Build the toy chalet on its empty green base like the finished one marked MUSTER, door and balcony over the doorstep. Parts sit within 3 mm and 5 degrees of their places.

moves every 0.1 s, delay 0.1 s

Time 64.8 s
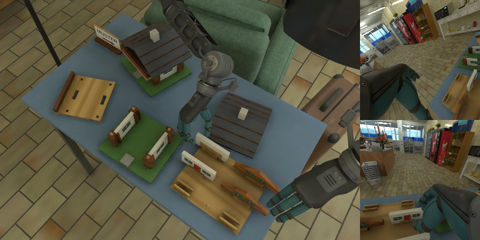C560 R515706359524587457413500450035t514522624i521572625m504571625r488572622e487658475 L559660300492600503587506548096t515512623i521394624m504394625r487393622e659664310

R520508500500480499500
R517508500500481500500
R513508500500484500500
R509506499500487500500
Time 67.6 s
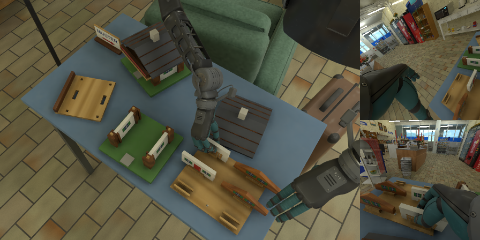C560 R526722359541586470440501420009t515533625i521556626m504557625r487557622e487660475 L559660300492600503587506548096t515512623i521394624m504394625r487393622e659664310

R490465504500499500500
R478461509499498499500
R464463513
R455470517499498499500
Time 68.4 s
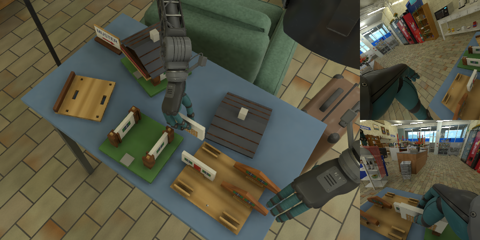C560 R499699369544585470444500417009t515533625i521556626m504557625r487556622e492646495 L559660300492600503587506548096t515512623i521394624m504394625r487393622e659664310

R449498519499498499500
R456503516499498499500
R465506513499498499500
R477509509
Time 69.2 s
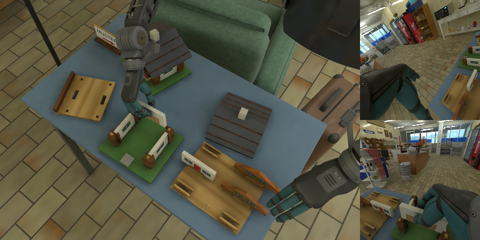C560 R474701379548583470446500416009t515533625i521556626m504557625r487556622e493646498 L559660300492600503587506548096t515512623i521394624m504394625r487393622e659664310

R501500500
hold
R500500500
R500502500501500500500
R500504499503499500500
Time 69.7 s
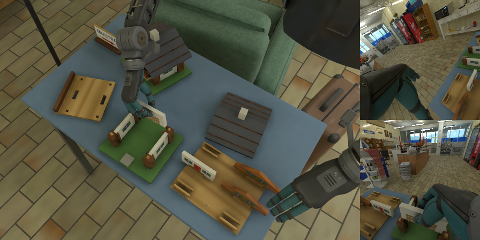C560 R474702379547583470446500416009t515533625i521556626m504557625r487556622e493646498 L559660300492600503587506548096t515512623i521394624m504394625r487393622e659664310

R500506499
R500505499
R500506500
R500505501
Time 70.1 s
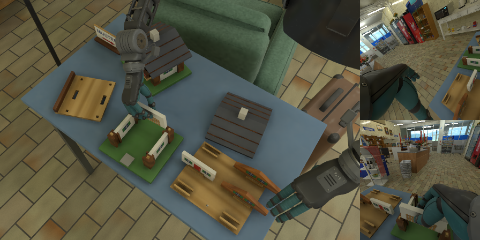C560 R475704379548583473447502415009t515533625i521556626m504557625r487556622e492646497 L559660300492600503587506548096t515512623i521394624m504394625r487393622e659664310

R499505501
R498503501
R498503501
hold
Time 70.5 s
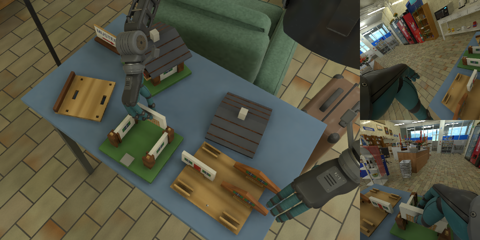C560 R474706379548583473447502415009t515533625i521556626m504557625r487556622e492647496 L559660300492600503587506548096t515512623i521394624m504394625r487393622e659664310

R500502500501500501500
R501503499501500502500
R501504499502500502500
R501504499502500502500
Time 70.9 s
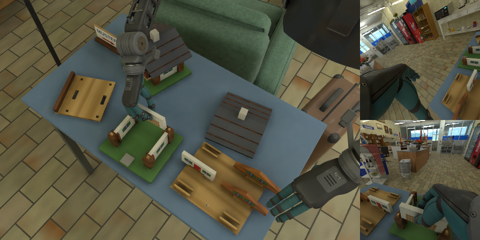C560 R474707379546585474447503415009t515533625i521556626m504557625r487556622e492647496 L559660300492600503587506548096t515512623i521394624m504394625r487393622e659664310

R501502499501500502500t499506498r501500500
hold
hold
hold
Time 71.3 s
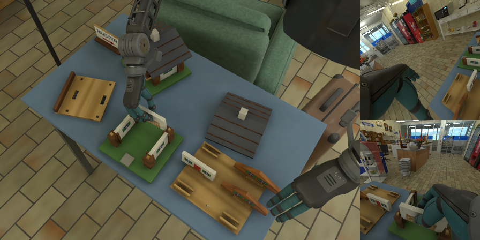C560 R474708379545586475447503415009t515533625i521556626m504557625r488556622e492647496 L559660300492600503587506548096t515512623i521394624m504394625r487393622e659664310

R500505500501500502500
R501510500502501504500
R502515499
R501518500500500502500
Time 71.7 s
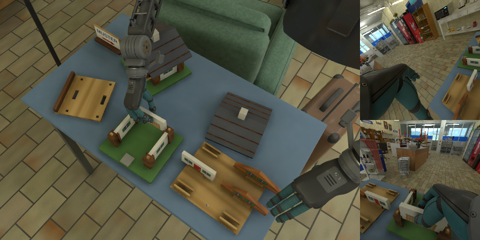C560 R475711379542588476446502416009t515533625i521556626m504557625r488557622e492647495 L559660300492600503587506548096t515512623i521394624m504394625r487393622e659664310

R500519500500500501500
R500519500
R500516500
R500512500t501506498r499500500
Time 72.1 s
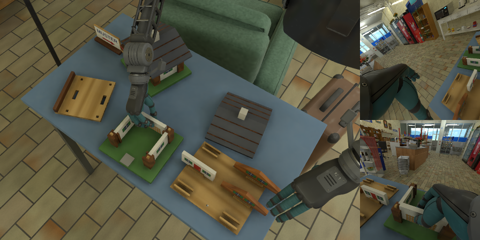C560 R475719379541588476446502416009t515533625i521556626m504557625r488557622e491650494 L559660300492600503587506548096t515512623i521394624m504394625r487393622e659664310

R500508500
R500504500
R500502500
hold
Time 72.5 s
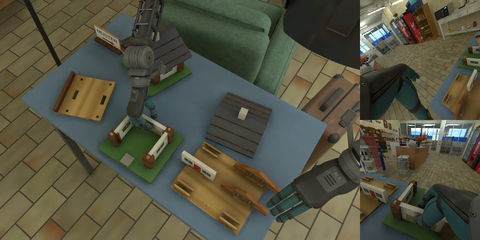C560 R475721379541588476446502416009t515533624i521556626m504557625r487557622e491650493 L559660300492600503587506548096t515512623i521394624m504394625r487393622e659664310

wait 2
R500499500t500503500i500498500
Rt500499500i500499500m500499500
R500498500t500498500i500502500m500502500r500502500
R500497500t500496500i500504500m500505500r500505500
R500492500t500490500i500518500m500512500r500509500
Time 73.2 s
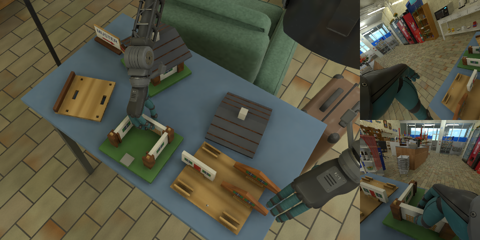C560 R475721379541588476446502416012t515531625i521557626m504558625r487558622e491650493 L559660300492600503587506548096t515512623i521394624m504394625r487393622e659664310

R500486499t500490500i500515499m500513500r500514500
R502479497t500494500i500510499r500510500
R506476494499500498500r500506500
R516478486498501497500r500502500e497494497
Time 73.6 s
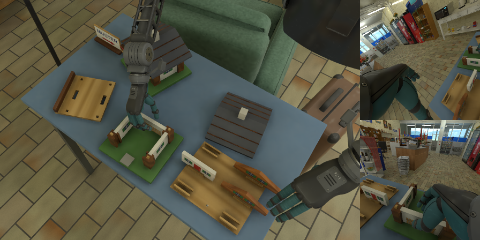C560 R475714378541588476446502416035t515522625i521572625m504571625r487571622e492649494 L559660300492600503587506548096t515512623i521394624m504394625r487393622e659664310

R527482477497502496500e496498490
R535487468497502496500
R540495465497502496500
R541498464497502496500
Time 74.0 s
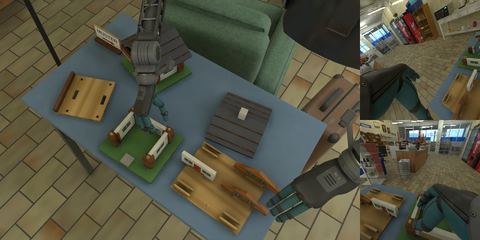C560 R487708367545585472444502417035t515522625i521572625m504571625r487572622e489649488 L559660300492600503587506548096t515512623i521394624m504394625r487393622e659664310

R541500464496502496500
R540503465496502496500
R538505467497502496500
R532507472497502496500e497512472
